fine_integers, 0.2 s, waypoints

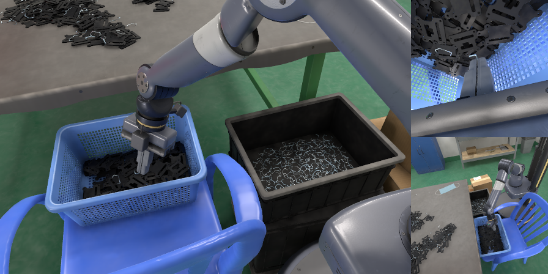R 434 464 552, -13 33 -93, -66 -73 -17, 0. Camera -74 408 1117, 70 -14 -70, -25 -97 -6
43359,46406,55202,-26718,9827,3478,4

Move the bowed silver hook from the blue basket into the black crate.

43273,46059,56312,-26736,9833,3504,0
